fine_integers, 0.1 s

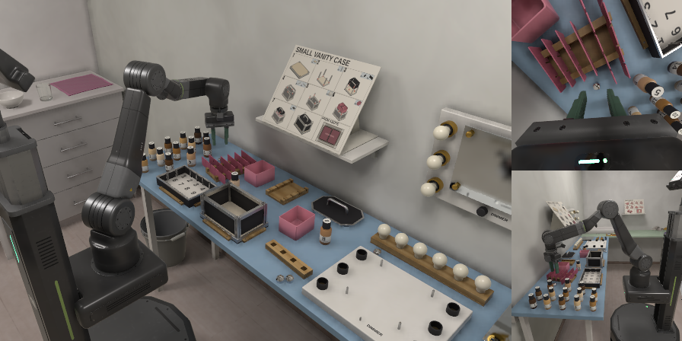R 631 155 101, -1 0 -100, -85 52 0, 38. Base. Camera -386 -1127 908, 60 63 -50, 73 -69 0
63088,15540,10119,15356,-27329,-20,3797,0,0,0

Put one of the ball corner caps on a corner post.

64417,16942,7103,15428,-27295,-69,3797,0,0,-1
